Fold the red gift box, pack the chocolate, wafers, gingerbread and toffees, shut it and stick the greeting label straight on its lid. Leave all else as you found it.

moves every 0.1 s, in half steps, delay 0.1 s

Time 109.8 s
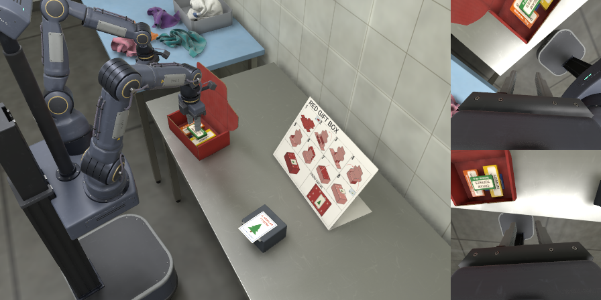C546 R462769544500600500559500419040e422670489 L414769611500600500465500406040e345672598

R497538500e501542501 L499538499e503542500
R499540499e501544501 L499540499e501544501
R499540499e501544501 L499540501e501544501
R499542499e501544501 L497542500e503544500
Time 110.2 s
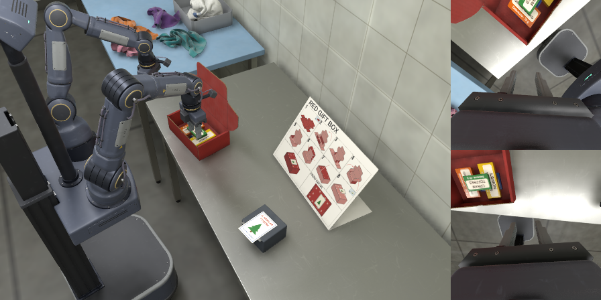C546 R462779544500600500559500419040e422681489 L414779611500600500465500406040e346684598

R499542499e501542501 L499540499e503542500
R499540499e501542501 L499538499e503542500
R499536499e500542500 L499538499e501542501
R499540499e501544501 L499542499e501544501
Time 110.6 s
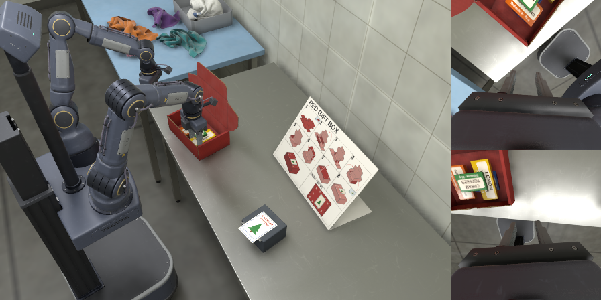C546 R462787544500600500559500419040e422688489 L414787611500600500465500406040e346690598

R499542499e501544501 L499542499e503544500
R499542499e500542503 L499540499e503542500
R499536499e500542500 L499536499e500542500
R497524500e499538496 L497524500e496538498
